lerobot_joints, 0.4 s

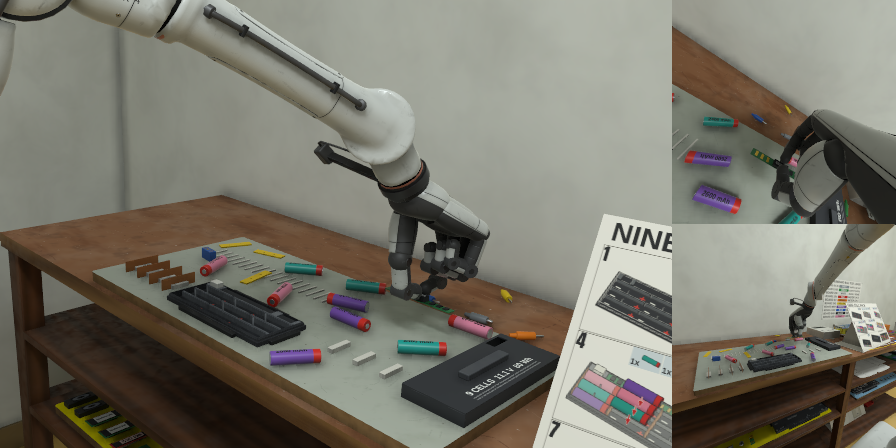R joints 22 21 97 9 31 -32, 703 -200 62, 0 1 -100, 99 -17 0, 0, tips 24 51 155, 26 77 157, 9 62 90, -14 59 80, -31 59 73. Torso joints 372. Base. Camera -110 -701 437, 74 61 -28, 64 -76 5
{"j1.pos": 21.6, "j2.pos": 21.0, "j3.pos": 96.6, "j4.pos": 8.6, "j5.pos": 31.3, "j6.pos": -32.0, "grip.pos": 0, "thumb_x.pos": 24.4, "thumb_y.pos": 51.1, "thumb_z.pos": 154.8, "index_x.pos": 26.5, "index_y.pos": 77.4, "index_z.pos": 156.9, "middle_x.pos": 9.5, "middle_y.pos": 62.3, "middle_z.pos": 90.1, "ring_x.pos": -14.4, "ring_y.pos": 59.0, "ring_z.pos": 80.5, "little_x.pos": -31.0, "little_y.pos": 58.8, "little_z.pos": 73.0, "t1.pos": 372.2, "forward.pos": 0.0, "left.pos": 0.0, "turn_left.pos": 0.0}

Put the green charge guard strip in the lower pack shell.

{"j1.pos": 15.6, "j2.pos": 17.0, "j3.pos": 100.6, "j4.pos": -21.5, "j5.pos": 31.3, "j6.pos": 12.6, "grip.pos": 0, "thumb_x.pos": 25.3, "thumb_y.pos": 56.3, "thumb_z.pos": 152.3, "index_x.pos": 27.0, "index_y.pos": 72.8, "index_z.pos": 154.1, "middle_x.pos": 9.5, "middle_y.pos": 64.0, "middle_z.pos": 88.5, "ring_x.pos": -14.8, "ring_y.pos": 60.0, "ring_z.pos": 80.3, "little_x.pos": -30.9, "little_y.pos": 59.6, "little_z.pos": 72.2, "t1.pos": 372.2, "forward.pos": 0.0, "left.pos": 0.0, "turn_left.pos": 0.0}
